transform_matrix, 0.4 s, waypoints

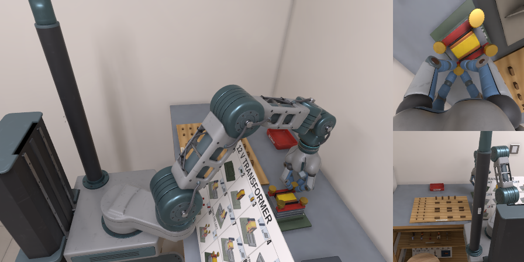R 619 26 101, 0 -1 -100, -20 98 -1, 19, tips 0 -19 156, 19 0 157, 0 19 157, -19 0 156. Base. Camera 186 -508 764, 13 79 -60, 99 -15 2
matrix: -0.979 -0.204 0.003 0.619 -0.204 0.979 -0.007 0.026 -0.002 -0.007 -1.000 0.101; gripper: 0.019; thumb: 0.000 -0.019 0.156; index: 0.019 0.000 0.157; middle: 0.000 0.019 0.157; ring: -0.019 0.000 0.156
base: 0.000 0.000 0.000

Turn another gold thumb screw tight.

matrix: -0.722 0.692 -0.005 0.619 0.692 0.722 -0.005 0.026 0.000 -0.007 -1.000 0.101; gripper: 0.004; thumb: 0.000 -0.009 0.152; index: 0.003 0.000 0.149; middle: 0.000 0.002 0.148; ring: -0.004 0.000 0.149
